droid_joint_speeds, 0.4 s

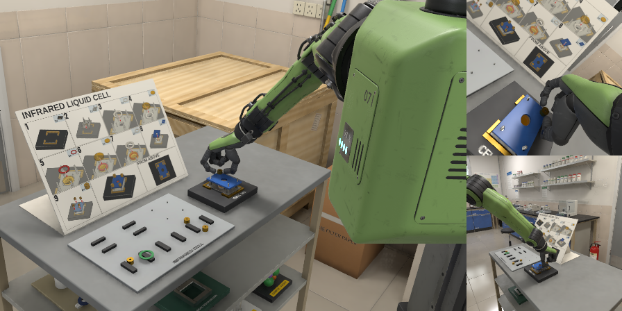R joints -52 73 55 15 100, 199 -719 45, 0 0 -100, 84 -55 0, 6, tips 10 32 107, 27 61 108, 7 44 75, -10 40 66. Torso joints 833. Base. Camera 321 457 658, -12 -90 -42, -99 10 7

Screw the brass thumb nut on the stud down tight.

[0.00, 0.00, 0.00, 0.00, 0.00, 1.00, 0.017, 0.023, -0.005, -0.014, -0.021, -0.008, 0.000, 0.000, 0.000, 0.000, 0.000, 0.000, 0.000, 0.000, 0.000, 0.000]
